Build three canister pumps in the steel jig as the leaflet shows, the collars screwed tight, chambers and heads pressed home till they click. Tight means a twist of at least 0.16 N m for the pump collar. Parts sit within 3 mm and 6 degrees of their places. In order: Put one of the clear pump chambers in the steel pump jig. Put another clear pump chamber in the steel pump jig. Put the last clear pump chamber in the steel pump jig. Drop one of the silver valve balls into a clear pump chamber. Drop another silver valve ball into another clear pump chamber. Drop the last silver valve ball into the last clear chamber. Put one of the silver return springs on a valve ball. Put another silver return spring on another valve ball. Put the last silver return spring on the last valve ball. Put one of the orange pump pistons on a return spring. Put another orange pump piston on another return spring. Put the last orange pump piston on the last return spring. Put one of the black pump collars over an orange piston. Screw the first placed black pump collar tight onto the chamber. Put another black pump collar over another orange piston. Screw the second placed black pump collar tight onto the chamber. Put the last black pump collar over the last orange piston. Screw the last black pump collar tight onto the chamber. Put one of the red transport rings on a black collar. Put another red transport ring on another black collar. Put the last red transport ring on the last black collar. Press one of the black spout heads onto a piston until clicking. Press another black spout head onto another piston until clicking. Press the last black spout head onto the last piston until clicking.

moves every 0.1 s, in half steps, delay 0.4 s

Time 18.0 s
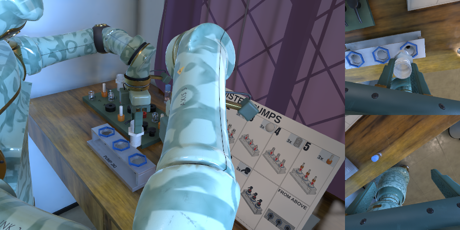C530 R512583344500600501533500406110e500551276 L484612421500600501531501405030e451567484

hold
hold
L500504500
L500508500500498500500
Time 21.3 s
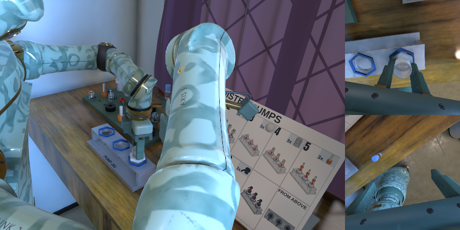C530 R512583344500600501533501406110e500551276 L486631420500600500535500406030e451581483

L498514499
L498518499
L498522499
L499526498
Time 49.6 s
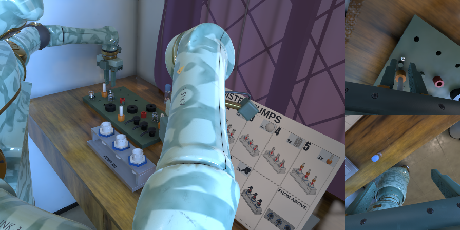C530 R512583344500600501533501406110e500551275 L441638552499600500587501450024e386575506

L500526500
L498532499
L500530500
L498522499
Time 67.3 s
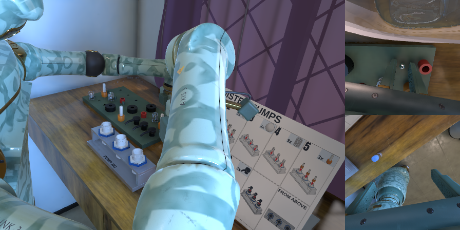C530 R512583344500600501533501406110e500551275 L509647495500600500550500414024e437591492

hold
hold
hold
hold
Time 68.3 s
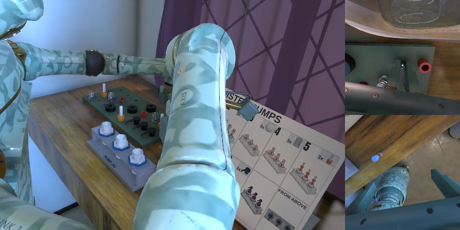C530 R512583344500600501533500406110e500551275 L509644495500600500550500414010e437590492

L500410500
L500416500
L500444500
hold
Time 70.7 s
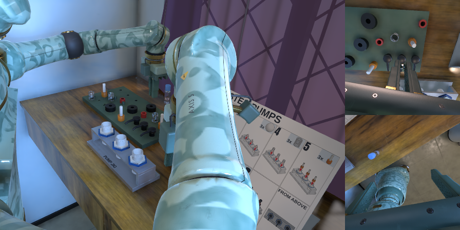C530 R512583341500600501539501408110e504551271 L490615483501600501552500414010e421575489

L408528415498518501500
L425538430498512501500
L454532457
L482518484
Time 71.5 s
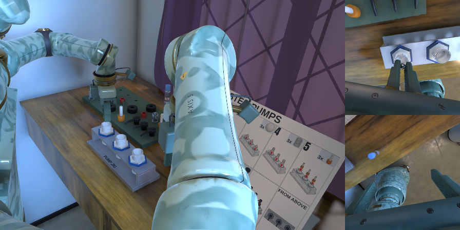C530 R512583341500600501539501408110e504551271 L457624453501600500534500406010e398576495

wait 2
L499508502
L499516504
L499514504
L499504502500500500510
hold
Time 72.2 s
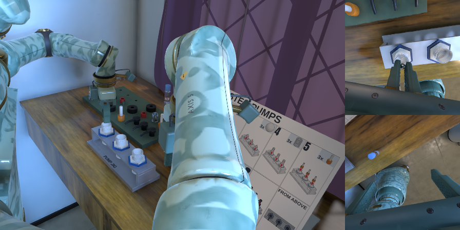C530 R512583341500600501539501408110e504551271 L457625453500600500534500406010e398577495

L499498498
hold
hold
hold
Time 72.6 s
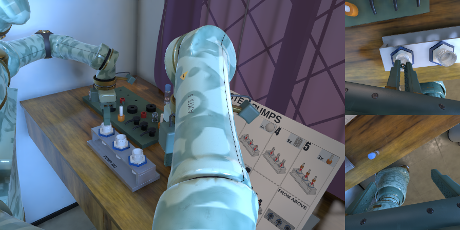C530 R512583341500600501539501408110e504551271 L457627454500600500534500406020e398578495

hold
hold
hold
hold
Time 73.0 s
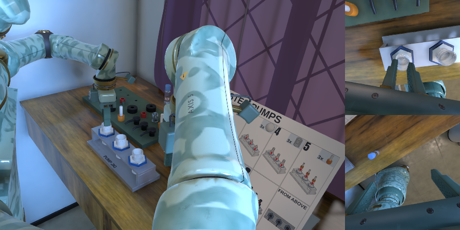C530 R512583341500600501539501408110e504551271 L456627454500600500534500406020e398578495

hold
L500486500
L503474505
L525466528e508494500
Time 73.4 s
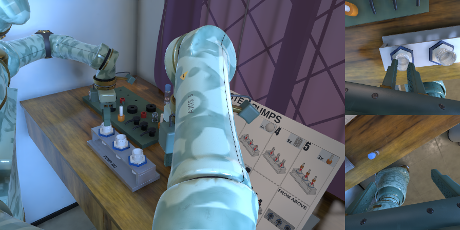C530 R512583341500600501539501408110e504551271 L456627454500600500534500406020e398578495

L548468556
L569482577
L578498588500500500516
L581510593501500498500
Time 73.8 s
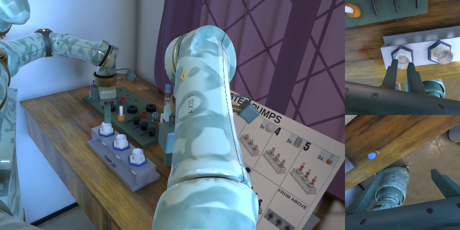C530 R512583341500600501539501408110e504551271 L457624455500600500534500406020e398577495

L581514593
L581516593
L580518590
L571530579
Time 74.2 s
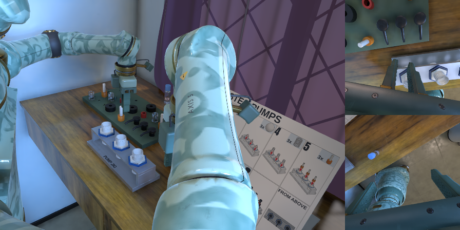C530 R512583341500600501539500408110e504551271 L472621471499600499534499406034e404577494

L558542565
L534548539
L512544516
L499526502
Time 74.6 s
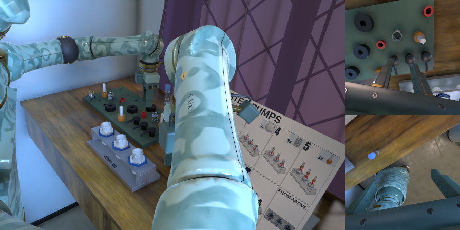C530 R512583341501600501539500408110e504551271 L489625489499600499534499406036e416580491

L498510499
hold
hold
L500506500
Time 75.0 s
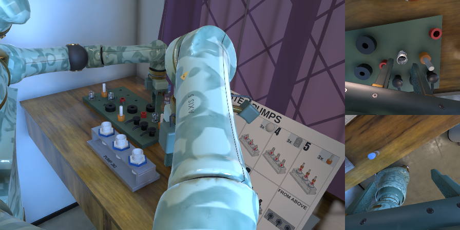C530 R512583341500600501539500408110e504551271 L495634496500600499534499406036e424585487

L500514500
L500524500
L500530500
L500524500
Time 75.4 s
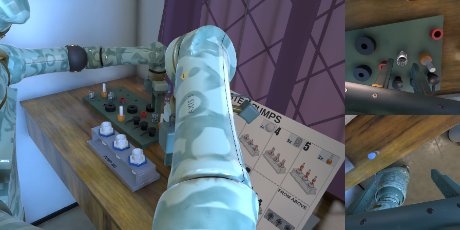C530 R512583341500600501539501408110e504551271 L495635496500600500534500406036e423586487

L498516499
hold
hold
hold
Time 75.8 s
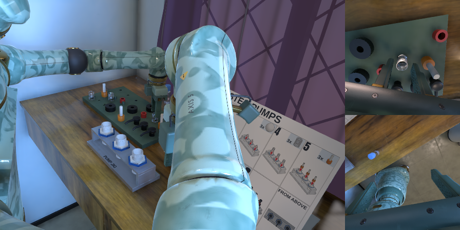C530 R512583341500600501539501408110e504551271 L495640496500600500534500406036e424588486

L500498500500500500464
hold
hold
hold
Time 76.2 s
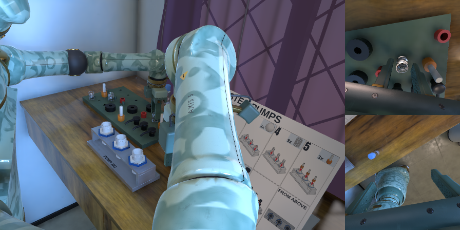C530 R512583341500600501539501408110e504551271 L495641496500600500534500406036e423589486

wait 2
L498484499
L498468499
L498448499
L499438498
L501430498
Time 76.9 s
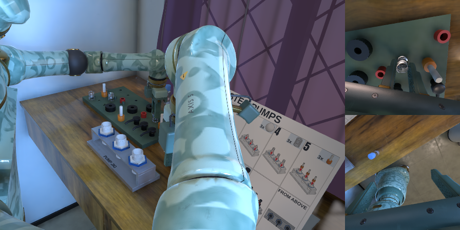C530 R512583341500600501539501408110e504551271 L495641496500600500534500406023e424589486

L498432493
L495436461
L492446422
L487462388
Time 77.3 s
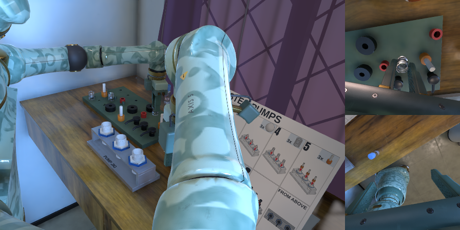C530 R512583341500600501539500408110e504551271 L495630496500600500534500406023e424583487

L486478371499500502500
L486488364e516492494
L486492364
L484494362
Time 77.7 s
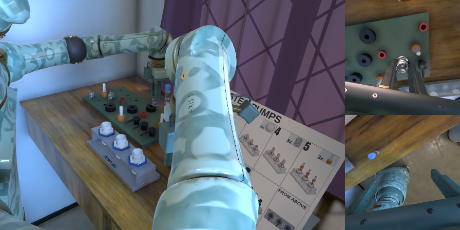C530 R512583341500600501539500408110e504551271 L494619488501600501534500406023e423578488

L485494360
L485494360
L486498364e559490463
L486514377
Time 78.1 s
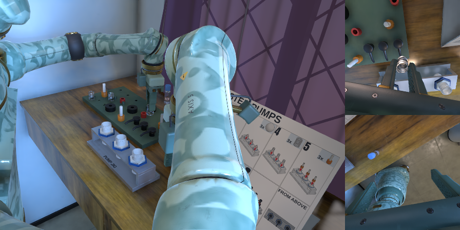C530 R512583341500600501539500408110e504551271 L491616462501600501534501406023e425575487

L487528396498502501500
L491526437
L497516476
L499506496
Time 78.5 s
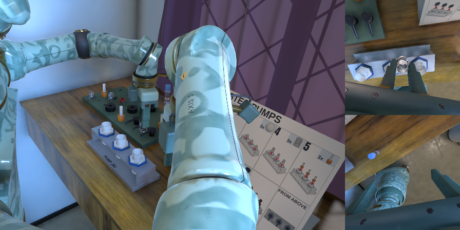C530 R512583341500600501539500408110e504551271 L487615430500600501534501406023e438572479

L500502500
hold
hold
hold
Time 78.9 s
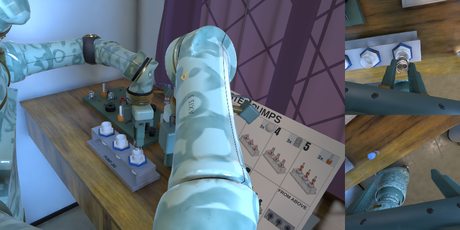C530 R512583340500600501539501408110e504551271 L486620420500600500534501406023e442573476

hold
hold
L498500501
hold
hold
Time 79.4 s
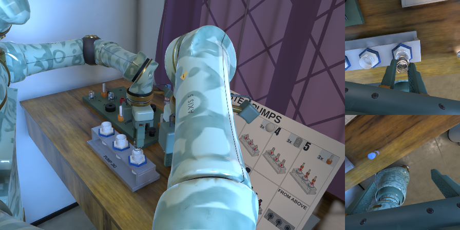C530 R512583341500600501539501408110e504551271 L486620420500600500534500406023e442574476

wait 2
L499502498
L499506498
L498508499
L498510499
L500510500
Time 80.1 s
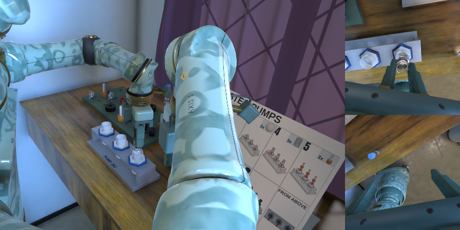C530 R512583341500600501539501408110e504551271 L486620420500600500534500406023e442574476

L500510500501500498500
L500510500
L498512499
L498512499
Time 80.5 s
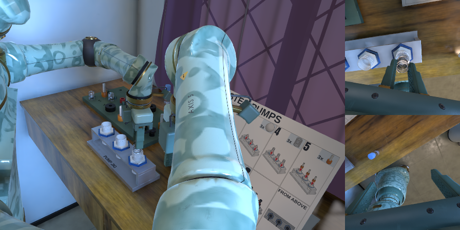C530 R512583341500600501539501408110e504551271 L486622420500600500534500406023e442575476

L498510499
L498510499
L500510500500500500510
L500506500500500500509
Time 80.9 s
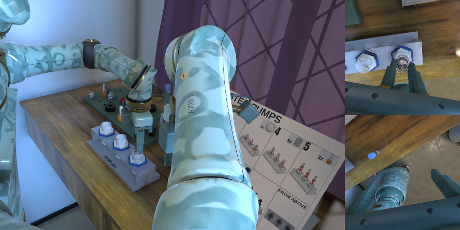C530 R512583341500600501539501408110e504551271 L486625420500600500534500406023e442577476

hold
L498498499
hold
hold
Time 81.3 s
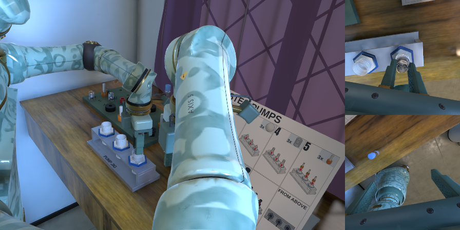C530 R512583341500600501539501408110e504551271 L486627420500600500534500406033e441578476

L500486500
L496474507
L484464539e472482525
L470462574e441486545
L459476605e412494558
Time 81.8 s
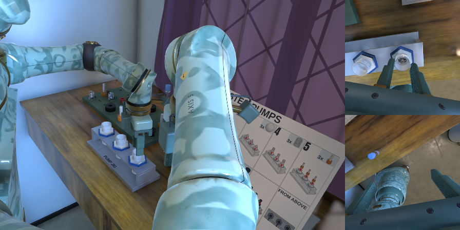C530 R512583341500600501539501408110e504551271 L486627420500600500534500406032e441578476

L452490619500500500504e396502557
L448500627e389508551
L450502629
L450504629
